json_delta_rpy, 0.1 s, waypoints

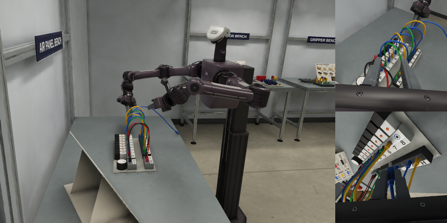R 586 -107 166, -5 67 -74, -67 -57 -47, 12. L 498 309 347, 44 -76 -48, -86 -50 0, 33. Base. Camera 696 1634 742, -19 -94 -30, -98 19 5

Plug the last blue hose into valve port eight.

{"right": {"position": {"x": 14.0, "y": 26.0, "z": -26.5}, "rotation": {"roll": -2.8, "pitch": 13.6, "yaw": -20.0}, "grip": 0.00}, "left": {"position": {"x": -0.5, "y": -0.3, "z": -0.1}, "rotation": {"roll": -0.1, "pitch": 0.2, "yaw": 0.0}}, "base": {"forward": 0.0, "left": 0.7, "turn_left": 0.0}}
